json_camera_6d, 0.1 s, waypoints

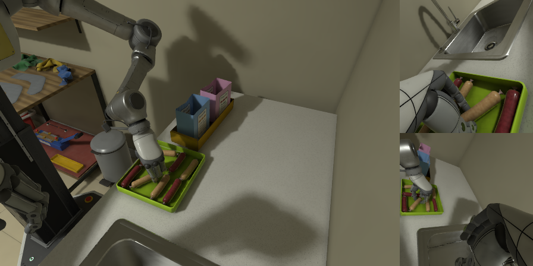R -287 131 372, 1 77 64, 94 -23 26, 31, tips 15 27 134, 25 74 136, 6 74 135, -11 75 132. L -150 134 756, 5 75 66, -53 -54 66, 9, tips 16 -32 134, 16 -67 135, 7 -47 78, -11 -44 69. Base. Camera 607, -1 -77 -64
{"right": {"position": [-0.287, 0.131, 0.372], "rotation": [-0.346, -0.596, 0.725, 0.938, -0.231, 0.258], "gripper": 0.031, "thumb": [0.015, 0.027, 0.134], "index": [0.025, 0.074, 0.136], "middle": [0.006, 0.074, 0.135], "ring": [-0.011, 0.075, 0.132]}, "left": {"position": [-0.150, 0.134, 0.756], "rotation": [-0.846, 0.385, -0.370, -0.531, -0.537, 0.656], "gripper": 0.009, "thumb": [0.016, -0.032, 0.134], "index": [0.016, -0.067, 0.135], "middle": [0.007, -0.047, 0.078], "ring": [-0.011, -0.044, 0.069]}, "base": [0.000, 0.000, 0.000]}

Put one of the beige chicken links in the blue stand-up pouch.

{"right": {"position": [-0.287, 0.131, 0.372], "rotation": [-0.346, -0.596, 0.725, 0.938, -0.231, 0.258], "gripper": 0.031, "thumb": [0.015, 0.028, 0.134], "index": [0.025, 0.074, 0.136], "middle": [0.006, 0.074, 0.135], "ring": [-0.011, 0.074, 0.131]}, "left": {"position": [-0.150, 0.134, 0.757], "rotation": [-0.846, 0.385, -0.370, -0.531, -0.538, 0.655], "gripper": 0.005, "thumb": [0.016, -0.034, 0.133], "index": [0.016, -0.064, 0.135], "middle": [0.007, -0.047, 0.077], "ring": [-0.011, -0.044, 0.068]}, "base": [0.000, 0.000, 0.000]}
